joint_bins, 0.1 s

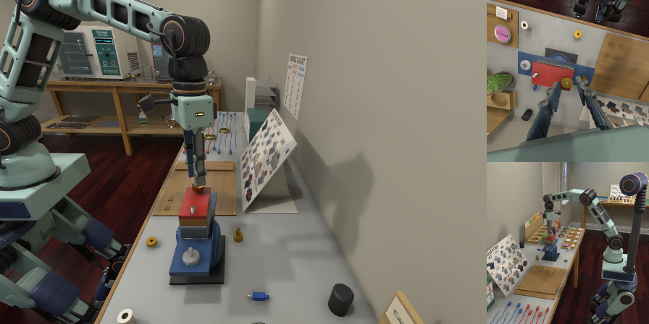R joints -9 30 -35 80 17 74 125, 550 -142 241, 0 -1 -100, -46 89 -1, 37. Torso joints 336. Base. Camera 631 -600 514, 6 88 -47, 100 -5 3

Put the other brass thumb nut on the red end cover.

128 117 132 139 121 124 102 78 128 128 128 128
